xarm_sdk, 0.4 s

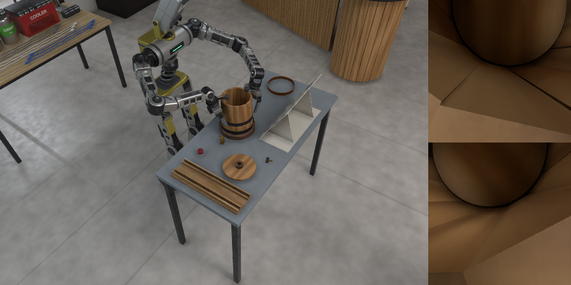R 452 -58 121, 20 29 -94, 83 -56 0, 110. L 525 106 121, -8 -34 -94, -97 24 -1, 110. Base. Camera 1384 -1231 1499, -45 52 -73, 80 60 -6
right.set_servo_cartesian([451.9, -58.2, 121.0, 180.0, -20.6, 55.7])
right.set_gripper_position(850)
left.set_servo_cartesian([525.2, 105.8, 121.3, -179.6, -20.3, -104.0])
left.set_gripper_position(850)
base.move(0.0, 0.0, 0.0)

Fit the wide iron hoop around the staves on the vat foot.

right.set_servo_cartesian([450.9, -58.5, 120.6, 180.0, -21.1, 56.0])
left.set_servo_cartesian([524.8, 105.1, 119.7, -179.6, -20.7, -104.3])
base.move(0.1, 0.0, 0.0)
